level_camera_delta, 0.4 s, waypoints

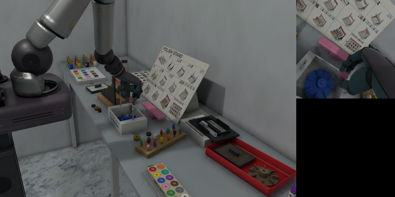R -71 468 1072, 0 100 0, 90 0 43, 14, tips 16 31 124, 24 59 126, 6 61 125, -10 43 56, -22 42 51. Base. Camera 599, 0 40 92, 100 -1 0

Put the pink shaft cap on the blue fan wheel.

R477559510500500500486t501514495i498493498m500493497r500500500l501500500 B500500500
